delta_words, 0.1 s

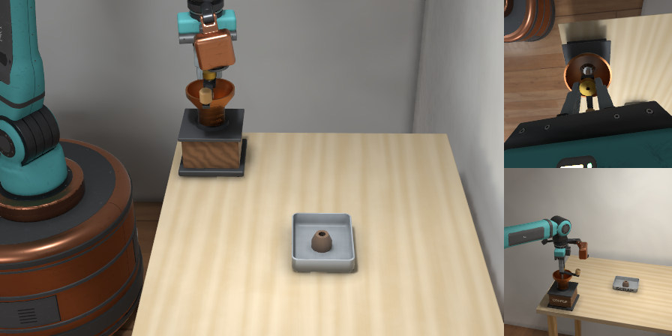R -99 729 1491, 0 100 0, 99 0 11, 27. Camera 939, -1 54 84, 100 2 0

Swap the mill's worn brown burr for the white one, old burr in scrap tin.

R left 1 down 2 away 1 cw 35 close 27
